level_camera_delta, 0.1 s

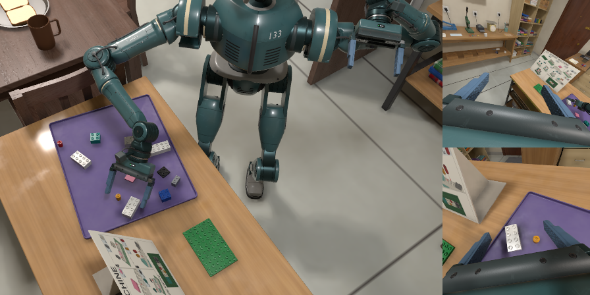R -219 1201 633, -28 68 -68, -92 1 38, 110. L 444 799 818, -16 36 -92, -99 -2 16, 110. Base. Camera 1264, 5 82 57, 100 -6 0

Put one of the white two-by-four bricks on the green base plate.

R501501500500500500460 L500500500 B500500500
